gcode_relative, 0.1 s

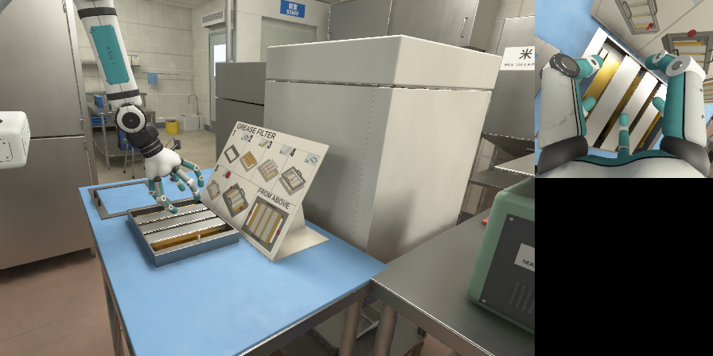R 499 -70 76, 46 -9 -88, -27 -96 -5, 102, tips 0 -59 147, 56 -18 147, 35 47 147, -35 48 147, -56 -18 147. Base. Camera 221 -859 408, 56 77 -32, 82 -58 4

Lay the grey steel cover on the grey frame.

G91 G1 X-5.2 Y12.4 Z2.5 A0.7 B1.5 C0.8 S122.3
M100 (thumb) 0.0 -3.5 0.0
M100 (index) 3.3 -1.3 0.1
M100 (middle) 2.2 2.9 0.1
M100 (ring) -2.3 2.5 0.1
M100 (little) -3.4 -0.6 0.1
